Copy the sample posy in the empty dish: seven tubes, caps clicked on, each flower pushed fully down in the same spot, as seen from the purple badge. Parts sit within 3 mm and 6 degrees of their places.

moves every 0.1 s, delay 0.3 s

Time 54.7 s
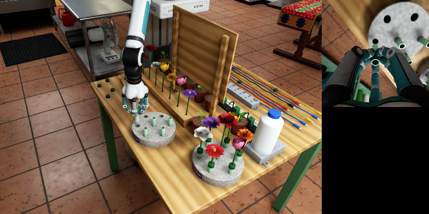C538 R477658453500600500557500418013t500487646i513496647m509512647r491513646l486496646e495526526

R500514502
R500514501
R500515500
R500517501
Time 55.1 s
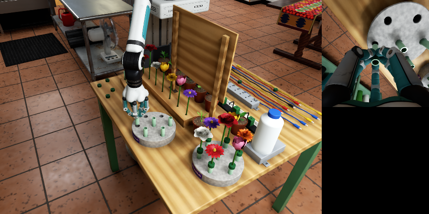C538 R477664453500600500557500418013t500487646i513496647m509512647r491513646l486496646e495531525

R500516500
R500510501
hold
Ri487505492m492489493r506490494
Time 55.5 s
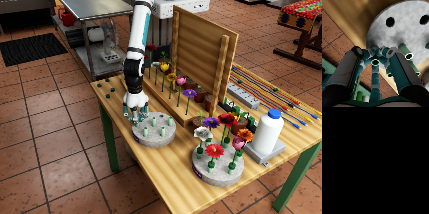C538 R477670453500600500557500418013t500487646i513496647m509512647r491513646l486496646e494536524

hold
Rt500506497i490504495m494492495r504492496l508504496
Rt500502499i497501498m498497498r502497498l503501498
Rt500499500i501500500m501500500r500501500l499500500
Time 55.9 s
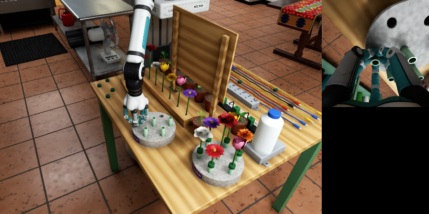C538 R477673453500600500557500418013t500487647i513496647m509512647r491513646l486496646e494538523

Rm501500500
Rt500499500m501500500r500501500l499500500
Ri501500500m501501500r499501500l499500500
Rt500497500i503499500m502503500r498503500l497499500
Rt500494499i506498499m502504499r497504500l495498500
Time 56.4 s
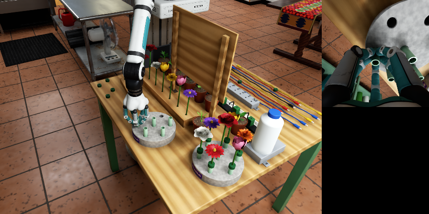C538 R477673453500600500557500418016t500485647i515495647m510513647r490514646l485495646e494538523

Rr498503500
Rt500497500i503499500m501502500r499501500l498499500
R501496501t500498500i502499500m501502500r499501500l499500500
R501487501t500497500i503499500m502503500r499501500l498499500
